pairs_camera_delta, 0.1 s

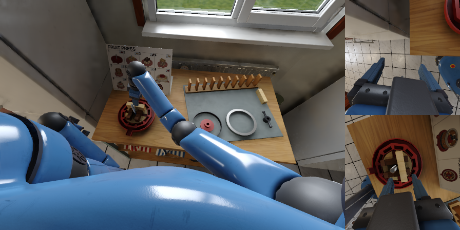R -194 -87 740, -21 43 88, 21 -86 47, 50. L -476 71 663, -30 20 93, 87 46 18, 94. Base. Camera 785, 0 -48 -88

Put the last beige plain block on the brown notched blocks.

R: position x=+0 y=+0 z=+0 | base forward=+0 left=-4 turn_left=+0.0
